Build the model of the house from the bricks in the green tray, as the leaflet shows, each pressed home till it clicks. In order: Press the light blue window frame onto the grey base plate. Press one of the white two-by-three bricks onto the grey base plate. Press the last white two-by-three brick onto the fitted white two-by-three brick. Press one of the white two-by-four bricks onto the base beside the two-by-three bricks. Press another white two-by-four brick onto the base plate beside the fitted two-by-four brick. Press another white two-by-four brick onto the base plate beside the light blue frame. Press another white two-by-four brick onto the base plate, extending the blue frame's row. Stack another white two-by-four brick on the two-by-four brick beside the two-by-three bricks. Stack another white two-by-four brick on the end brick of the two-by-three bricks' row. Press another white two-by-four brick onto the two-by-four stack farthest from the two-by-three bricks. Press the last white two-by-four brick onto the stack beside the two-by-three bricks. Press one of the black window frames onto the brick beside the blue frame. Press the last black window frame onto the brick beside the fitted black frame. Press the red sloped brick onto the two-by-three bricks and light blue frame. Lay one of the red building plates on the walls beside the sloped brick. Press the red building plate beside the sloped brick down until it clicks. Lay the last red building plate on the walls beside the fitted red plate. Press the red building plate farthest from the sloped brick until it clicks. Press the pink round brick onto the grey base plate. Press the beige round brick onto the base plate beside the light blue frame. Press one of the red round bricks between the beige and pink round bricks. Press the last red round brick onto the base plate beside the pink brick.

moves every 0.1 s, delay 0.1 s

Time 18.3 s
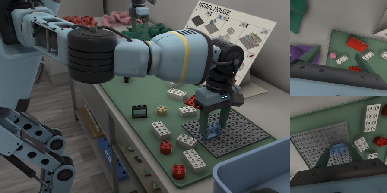C530 R547612400501600502411501455058e474549377 L493597571500600500544500410110e427533606

R497482498500498500500
R492476497500494500500
R479480491500486500500
R468489486500478500500
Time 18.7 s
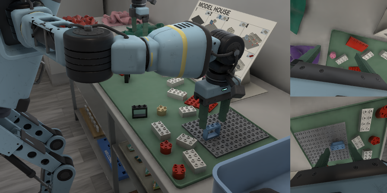C530 R545605400501600502413501452058e472548375 L494597570500600500544500410110e427533606

R466499485500477500500
R470507488500480501500
R479513492500486501500
R489515496500492501500
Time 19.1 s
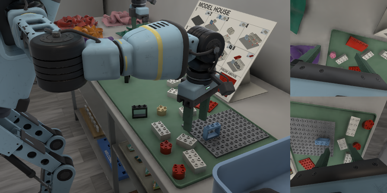C530 R532604394501600501432502427058e459549367 L493597570500600500544500410110e427533606

R495513498
R498509499501499500500
hold
R500501500500500500500
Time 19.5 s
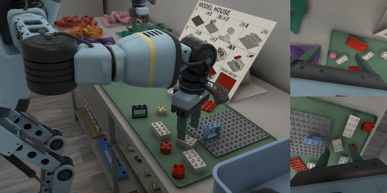C530 R529610393500600502438502422058e456549365 L493597570500600500544500410110e427533606

hold
hold
hold
R501505502500501500482
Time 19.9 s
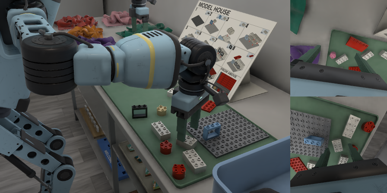C530 R529610393500600502438502422058e457549365 L493597570500600500544500410110e427533606

R501510503
R501515503
R501517502
R500516501
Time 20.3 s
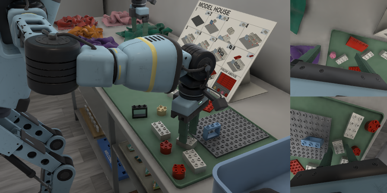C530 R529616394500600502437501422040e458549366 L493597570500600500544500410110e427533606

R500511500
R500506500
R500502500
hold
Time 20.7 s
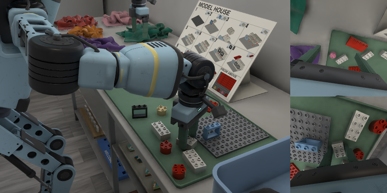C530 R529619394500600502437502422040e458550366 L493597570500600500544500410110e427533606

hold
R500500500500501500460
hold
R500500500500500500500
hold
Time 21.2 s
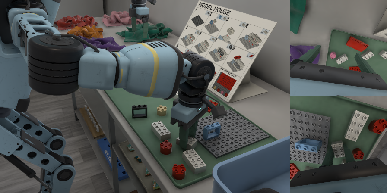C530 R529619394500600502437502423030e458550366 L493597570500600500544500410110e427533606

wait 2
R500497500
R500492500
R500482500
R500471500
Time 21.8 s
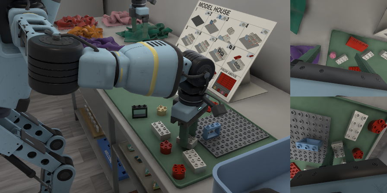C530 R529617394500600502437502423030e458550366 L493597570500600500544500410110e427533606

R502466504500495500500
R505468510500486500500
R508477517500477500500
R510487521500470500500
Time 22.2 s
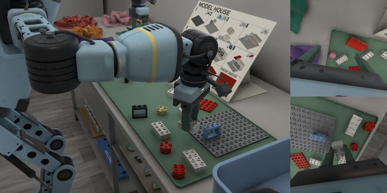C530 R530604396501600502445502417030e458549366 L493597570500600500544500410110e427533606

R510496523500467500500
R510500523500466500500
R510501523500466500500
R510504523500466500500e515498510
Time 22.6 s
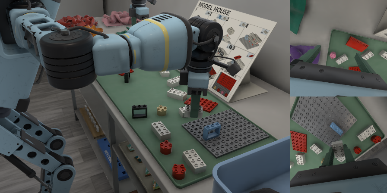C530 R535600407500600502496502400030e467548372 L493597570500600500544500410110e427533606

R508510521500470499500e515498510
R507516517500475499500e511499508
R505521512500482500500
R503521507500489500500
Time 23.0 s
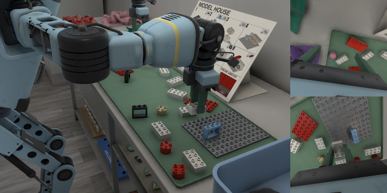C530 R538605414501600502534501406030e471548375 L493597571500600500544500410110e427533606

R501519503500494500500
R501513501
R500507500
hold
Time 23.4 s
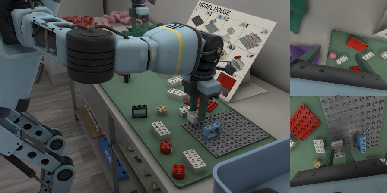C530 R539613416500600502544501410030e473549377 L493597570500600500544500410110e427533606

hold
R500500500
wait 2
R500504500
R500507501500500501500
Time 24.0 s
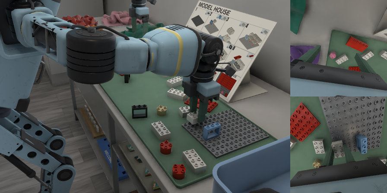C530 R539613416500600502544501410030e473549377 L493597570500600500544500410110e427533606

R500508501
R500506501
R499503501
R499501502
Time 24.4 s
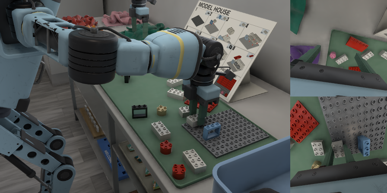C530 R539616417500600502544502410030e474550377 L493597570500600500544500410110e427533606

R499501500
R499501498
R500504498
R500508500
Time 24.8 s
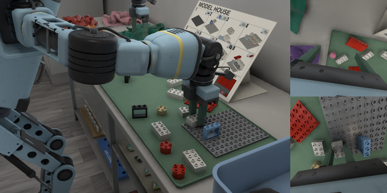C530 R539616417500600502544502410030e474550377 L493597571500600500545500410110e427533606

R500512500
R500514500
R500512500
hold
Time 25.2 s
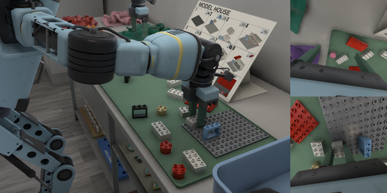C530 R539617417500600502544501410030e474550377 L493597571500600500544500410110e427533606

R500507499
R500503499
R500502500
hold
L500500500
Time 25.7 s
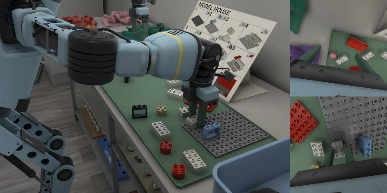C530 R539617417500600502544502410030e474550377 L493597570500600500544500410110e427533606

hold
R500501500499500501516
hold
R501499500
R501494500
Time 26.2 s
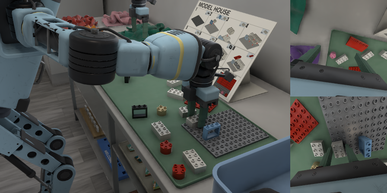C530 R539617417499600501544501410047e474550377 L493597570500600500544500410110e427533606

R500489501
R498480505501502499500
R497473512501504499500
R494478522500507500500
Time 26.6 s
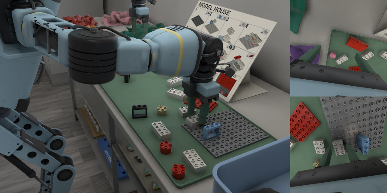C530 R539612418500600502543501410046e474549377 L493597570500600500544500410110e427533606

R492488531500510500500
R493500528500509500500
R494507521500507500500e507497506
R497510511500504500500
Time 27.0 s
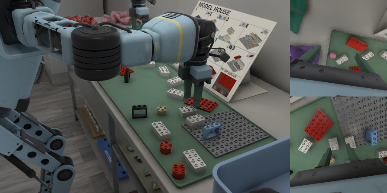C530 R535607430500600501531501405046e477548380 L493597571500600500545500410110e427533606

R499508504
hold
R500502500
hold
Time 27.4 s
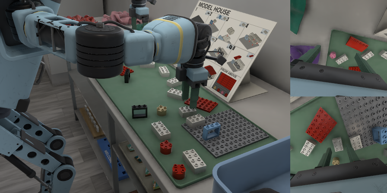C530 R535610432500600502528501404046e477548380 L493597570500600500544500410110e427533606

hold
hold
R500504501
R500510502500501500500
R500515501
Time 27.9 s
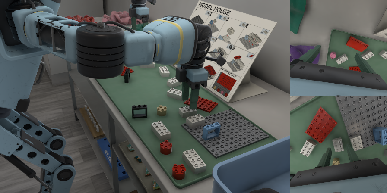C530 R535611432500600502528501404046e478548380 L493597570500600500544500410110e427533606

R500517501
R499516501
R500512501
R500506500
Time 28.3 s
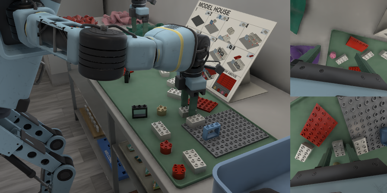C530 R535618432500600501527501404046e478550381 L493597570500600500544500410110e427533606

hold
hold
R500500500500500500460
R500500500500500500460
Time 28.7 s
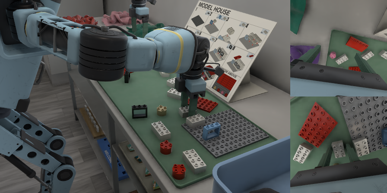C530 R535619432500600501527501404037e478550381 L493597570500600500544500410110e427533606

R500500500500500500463
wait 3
R500499500
R500494500
R500486500
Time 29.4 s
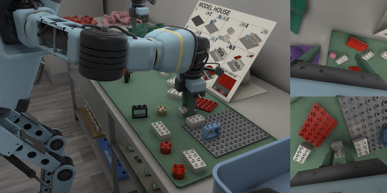C530 R535618432500600501527501404030e478550381 L493597570500600500544500410110e427533606

R501474497500499500500
R503467491500497500500
R506472478500493500500
R508484466500490500500
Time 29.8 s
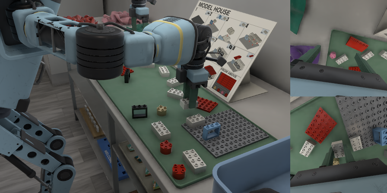C530 R535608431501600502530501404030e477549380 L493597571500600500544500410110e427533606

R508498467500490500500
R506508475500492500500
R503511487499495500500
R501509495
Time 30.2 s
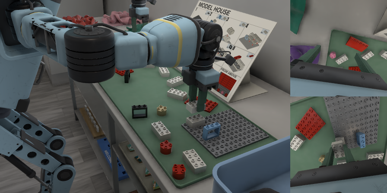C530 R539607417500600502543502410030e473549376 L493597570500600500544500410110e427533606

R500506500
R500502500
hold
hold
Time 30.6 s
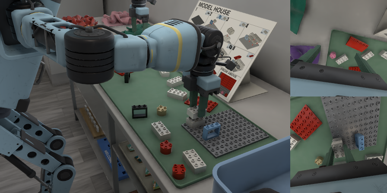C530 R539609416501600501544501410030e473549376 L493597570500600500544500410110e427533606

hold
R500504500
R500507501
R500508501499500501500
R500507500
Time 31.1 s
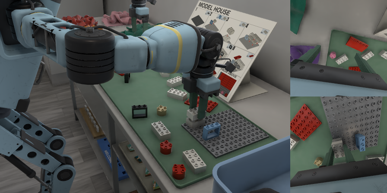C530 R539611417500600501544501410030e473549377 L493597570500600500544500410110e427533606

R500504501500500500500
R499501501
R499501500
R499502498
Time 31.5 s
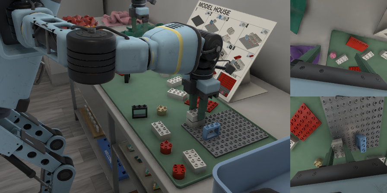C530 R539612417500600501544501410030e473550377 L493597570500600500544500410110e427533606

R500505499
R500509499
R500512500
R500514500
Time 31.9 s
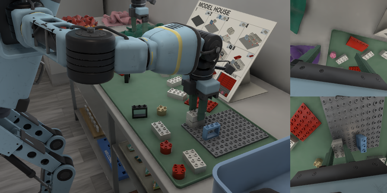C530 R539612417501600501544501410030e473550377 L493597571500600500544500410110e427533606

R500513500
hold
R500508499
R500503499
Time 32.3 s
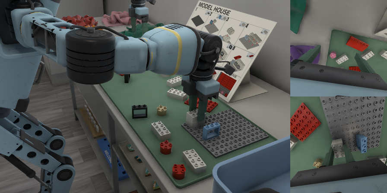C530 R539612417501600501544501410030e473550377 L493597571500600500544500410110e427533606

hold
R500502500
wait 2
R500501500500500500516
R500500500
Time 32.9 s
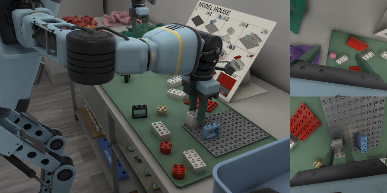C530 R539612417500600501544501410030e473550377 L493597570500600500544500410110e427533606

R500496500
R500491500500501500500
R499483505500504500500e502493501
R498477513500508500500
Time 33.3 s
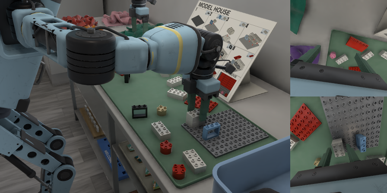C530 R539610417500600501543501410046e473549377 L493597570500600500544500410110e427533606

R495481527500518500500
R491490539500527500500
R490496546500531500500
R490501546500532500500
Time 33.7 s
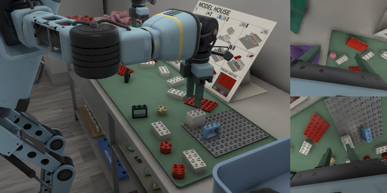C530 R536603430500600501514501401046e478547381 L493597570500600500544500410110e427533606

R490503546501532500500
R491503544501531500500e517497520
R492505539501528500500
R493507534501524499500
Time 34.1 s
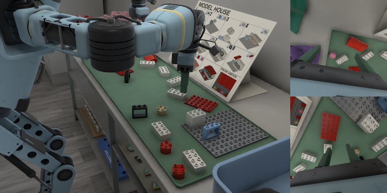C530 R532604450500600501468501405046e485547390 L493597570500600500544500410110e427533606

R494510526500518500500
R496511518500513500500
R498510510501507500500
R499508504501503500500
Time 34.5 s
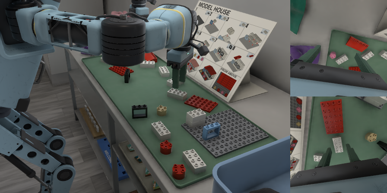C530 R530608460500600501445501416046e489548394 L493597571500600500544500410110e427533606

hold
hold
hold
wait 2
R500505499
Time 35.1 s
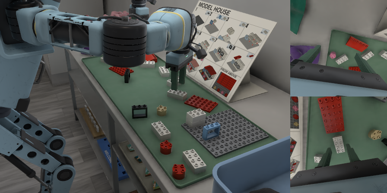C530 R530609460500600502444502417046e489549395 L493597570500600500544500410110e427533606

R500510499
R500515499
R500517499
R499516500
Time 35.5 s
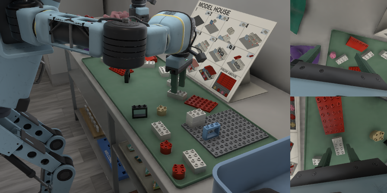C530 R530614460500600502444502417046e489551395 L493597570500600500544500410110e427533606

R499512500
R500506500
hold
hold
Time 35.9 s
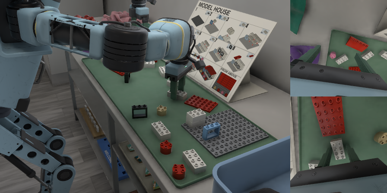C530 R529619460500600502444502417046e489552395 L493597570500600500544500410110e427533606

R500500500500501500460
R500500500500501500460
R500500500500500500460
R500500500500500500469
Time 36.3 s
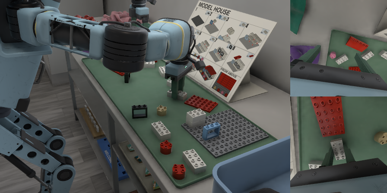C530 R529619460500600502443502418031e489552395 L493597570500600500544500410110e427533606

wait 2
R500499500
R500494500e501494501
R501487500500499500500
R503476496500496500500
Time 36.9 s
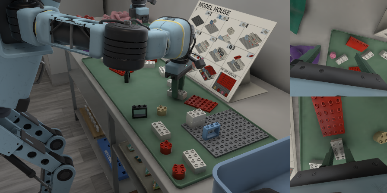C530 R530616460500600502444502417030e489550395 L493597570500600500544500410110e427533606

R507468490500492500500
R514469478499482500500
R521476467499473500500
R525486461500468500500
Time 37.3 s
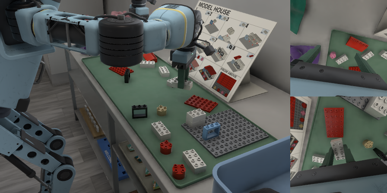C530 R535603451500600502467502406030e486547391 L493597571500600500544500410110e427533606

R527493459500466500500
R527498458499465500500
R526502460499465500500e498498497
R523510464499469500500
